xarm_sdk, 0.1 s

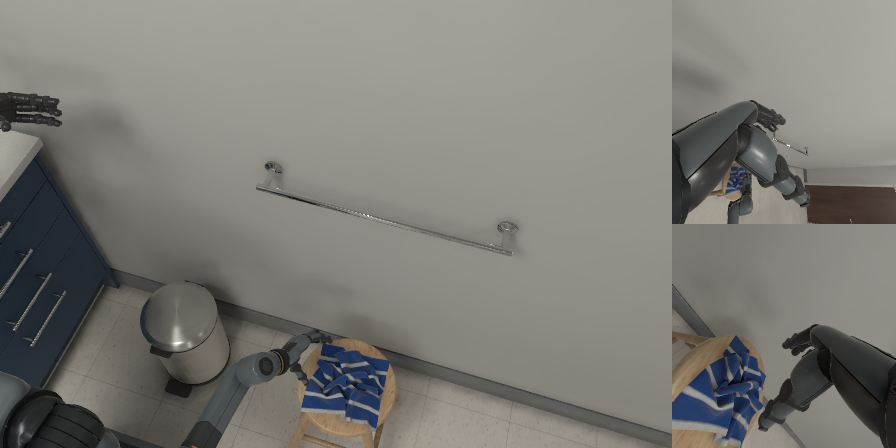R 499 -504 624, 6 -58 -81, 100 -1 7, 96, tips 17 -13 122, 29 106 123, 6 107 125, -18 107 121. L 560 75 1318, -10 -99 7, -90 12 42, 96, tips 17 13 122, 29 -106 124, 6 -107 125, -18 -107 121. Camera -36 -713 2179, 52 15 -84, 30 -96 1
right.set_servo_cartesian([499.1, -504.1, 624.2, 174.9, 35.1, 86.6])
right.set_gripper_position(850)
right.move_thumb(16.9, -12.7, 121.9)
right.move_index(29.1, 106.0, 123.5)
right.move_middle(5.6, 107.0, 124.6)
right.move_ring(-18.0, 106.8, 121.1)
left.set_servo_cartesian([560.1, 74.8, 1318.0, 80.2, -64.9, 2.9])
left.set_gripper_position(850)
left.move_thumb(16.8, 12.6, 122.0)
left.move_index(29.1, -105.9, 123.5)
left.move_middle(5.6, -106.9, 124.6)
left.move_ring(-18.0, -107.0, 121.0)

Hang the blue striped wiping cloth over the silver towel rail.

right.set_servo_cartesian([499.2, -504.2, 605.1, 174.9, 35.1, 86.6])
right.move_thumb(16.8, -12.7, 121.9)
left.set_servo_cartesian([560.1, 75.0, 1318.3, 80.0, -64.9, 3.1])
